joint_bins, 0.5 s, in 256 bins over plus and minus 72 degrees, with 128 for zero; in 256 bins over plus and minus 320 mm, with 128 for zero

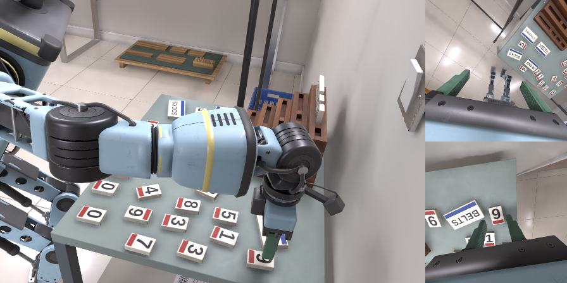R joints 139 54 -114 53 105 -88 -164, 594 -552 63, 0 0 -100, -34 -94 0, 43. L joints 167 24 -94 73 -53 115 -125, 475 154 384, 0 0 -100, 0 -100 0, 110. Torso joints 331. Base. Camera 356 -959 594, 22 79 -58, 97 -21 8

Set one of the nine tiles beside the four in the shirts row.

126 129 128 129 128 130 129 92 128 128 128 128 128 128 128 255 128 128 128 128
